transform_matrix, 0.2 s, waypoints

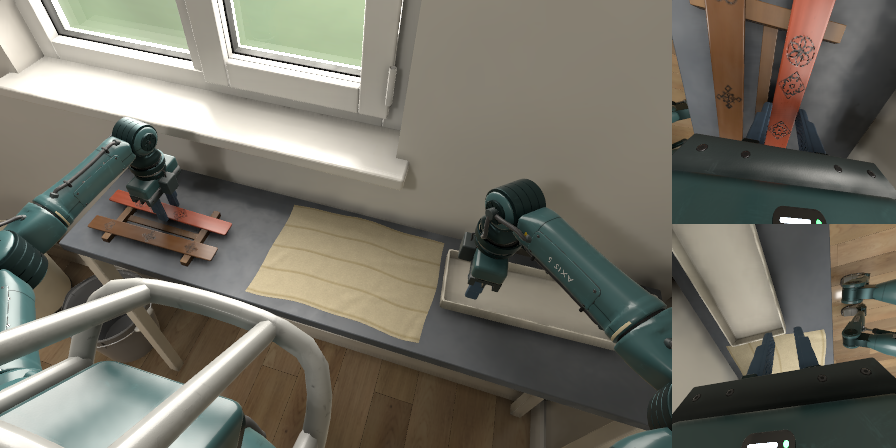R 508 -249 119, 0 0 -100, -100 3 0, 28. L 562 417 31, 1 0 -100, 100 -5 1, 34. Base. Camera 67 -121 758, 61 17 -78, 29 -96 1
right matrix: -0.030 -1.000 0.001 0.508 -1.000 0.030 0.002 -0.249 -0.002 -0.001 -1.000 0.119; gripper: 0.028
left matrix: 0.046 0.999 0.005 0.562 0.999 -0.046 0.004 0.417 0.004 0.005 -1.000 0.031; gripper: 0.034
base: 0.000 0.000 0.000

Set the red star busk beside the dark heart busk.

right matrix: -0.030 -1.000 0.002 0.508 -1.000 0.030 0.002 -0.249 -0.002 -0.002 -1.000 0.120
left matrix: 0.029 1.000 0.005 0.536 1.000 -0.029 0.004 0.417 0.004 0.005 -1.000 0.046; gripper: 0.026
